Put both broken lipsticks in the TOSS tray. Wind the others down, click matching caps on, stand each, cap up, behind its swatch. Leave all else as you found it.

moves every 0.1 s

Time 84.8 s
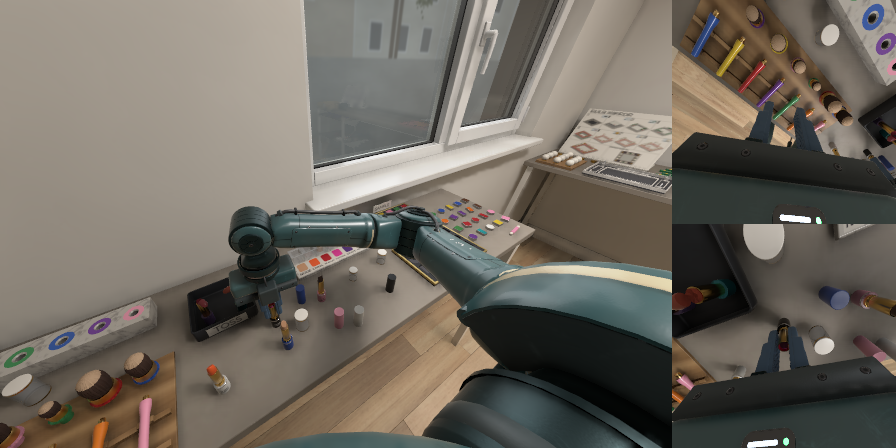C535 R468608322500600500590500543014e540566338 L389580262500600500544500590030e374532189

R500508499499552501500e502501500
R500508499499551500500e502498501
R500508499499552500500e501504499
R500508499500552501500
R500508499500552501500
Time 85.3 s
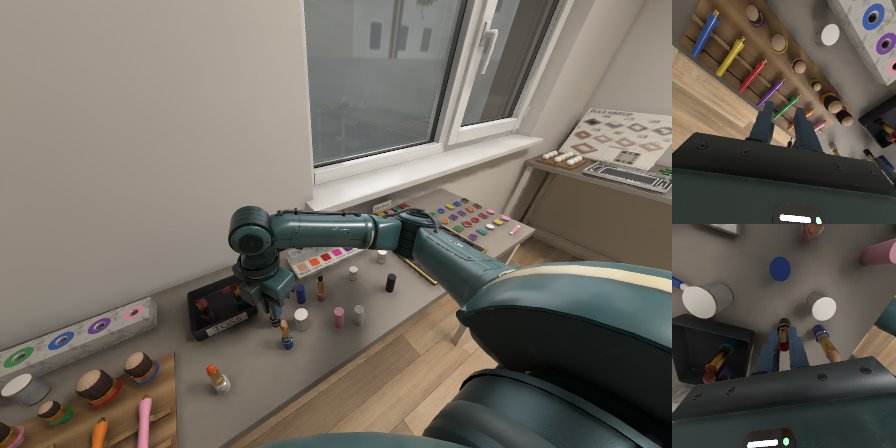C535 R468607322500600501582500443014e540567338 L389579262500600500544500590030e374532189

R500508499499549501500
R500508499499531501500
hold
R499508499500503500500
hold
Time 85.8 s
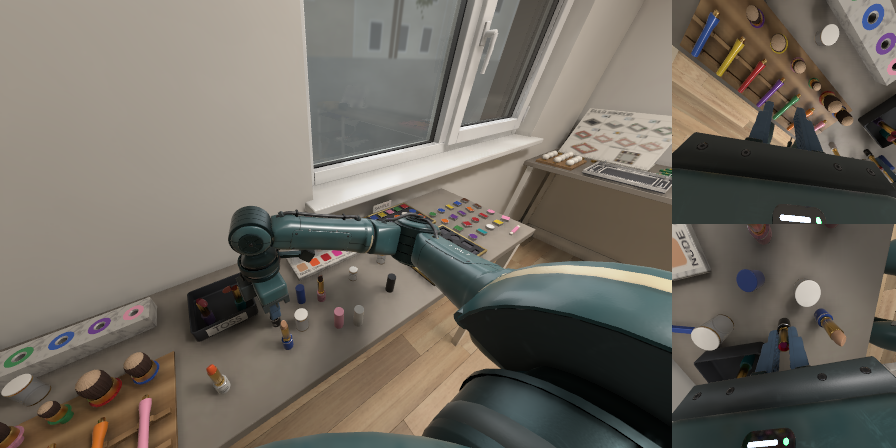C535 R468607322500600501556500417014e539570337 L389579262500600500544500590030e374532189

hold
R499505499
R499502499
R499501499
R500501499500499501512
R500500499
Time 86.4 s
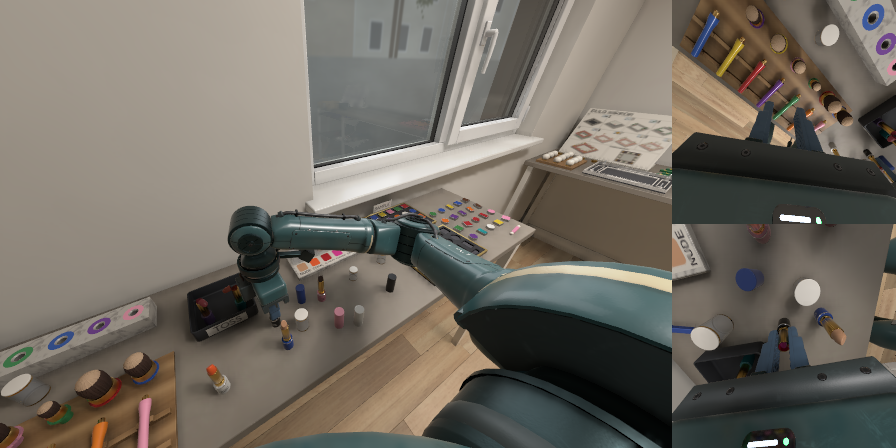C535 R468607321500600500556500417014e540570337 L389579262500600500544500590030e374532189

hold
hold
hold
hold
R500484500e498487504
R501468501e499469510
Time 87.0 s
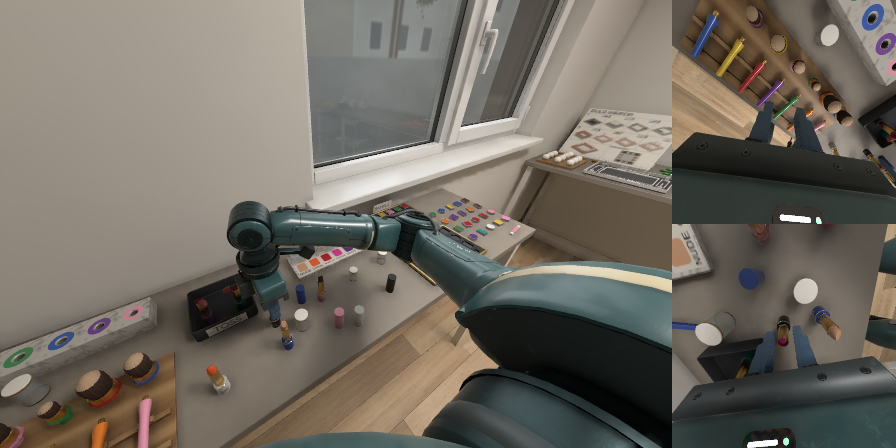C535 R468605321500600500556500417026e539568337 L389580262500600500544500590030e374532189

R508461503e505458512
R518464505500500499509e517456511
R531476510e536461508
R542491514499500500500e547477501
R547499516
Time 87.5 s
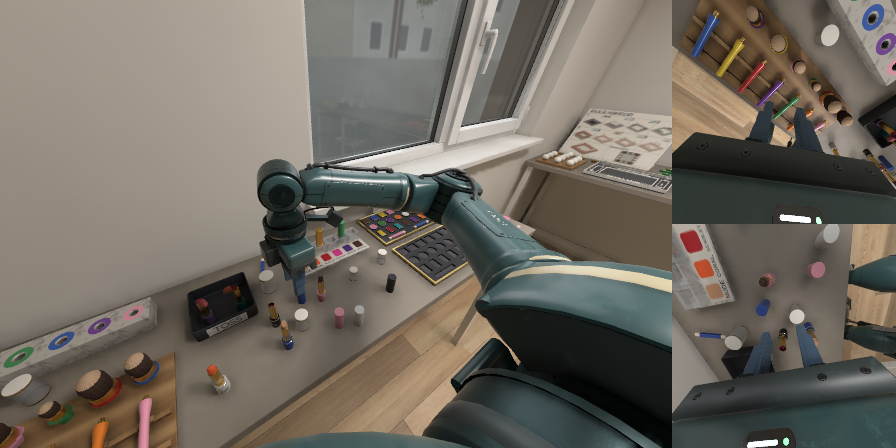C535 R483590326500600500556500417035e553549341 L389580262500600500544500590030e374532189

R547501516
R546502516
R546502516
R547502516
R547502515
